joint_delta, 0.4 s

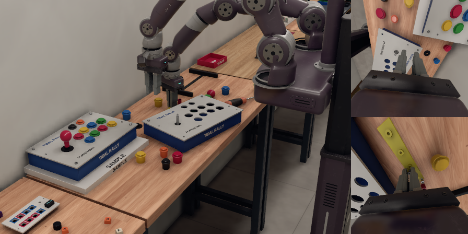R joints -22 69 18 53 0 41 132, 537 3 29, 0 0 -100, 94 -35 0, 8. L joints 10 22 29 90 0 39 -100, 460 263 208, 0 0 -100, 100 0 0, 20. Torso joints 838. Base. Camera -394 1608 893, 44 -78 -44, -87 -49 -1

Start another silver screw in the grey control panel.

R514394534589500483405492 L500499500501500500500500 B500500500
